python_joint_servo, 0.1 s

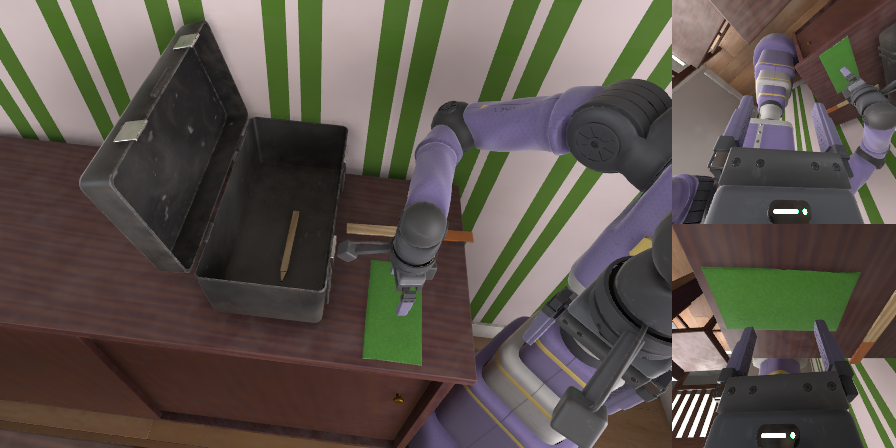R joints 1 60 -13 124 54 -94 71, 256 -262 71, 0 -3 -100, -59 -81 2, 68. L joints 106 9 -70 89 -79 111 -96, 326 -27 338, 0 0 -100, 0 -100 0, 68. Torso joints 359. Camera 591 -60 707, -41 -46 -78, -78 63 4
right.servo_j([0.018, 1.040, -0.231, 2.160, 0.942, -1.644, 1.245])
right.gripper.move(0.068)
left.servo_j([1.842, 0.157, -1.227, 1.557, -1.380, 1.940, -1.673])
left.gripper.move(0.068)
torso.move(0.359)

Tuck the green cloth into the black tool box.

right.servo_j([-0.020, 0.971, -0.257, 2.076, 0.861, -1.572, 1.307])
